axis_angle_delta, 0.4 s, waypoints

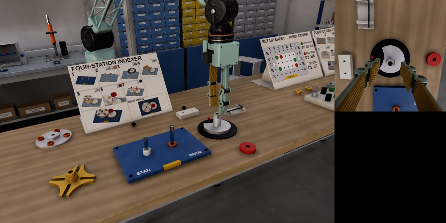R 770 317 116, 0 0 -100, 100 -8 0, 60. Camera 1469 -189 494, -84 34 -43, 41 91 -6

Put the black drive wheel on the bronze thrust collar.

position: 0.0 0.0 -6.2; rotation: 0.15 -0.11 -0.98 0.5; gripper: 5.9
